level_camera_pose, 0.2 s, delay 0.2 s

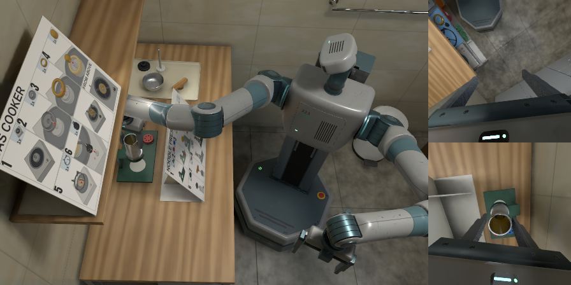R -292 1303 837, 0 100 0, -96 0 26, 70. L 361 1158 327, 0 100 0, 89 0 -45, 128. Base. Camera 1505, 3 84 54, 100 -4 0
R427826459500600500404500526070 L590789332500600500589500455128 B500500500

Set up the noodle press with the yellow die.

R427826459500600500403500526048
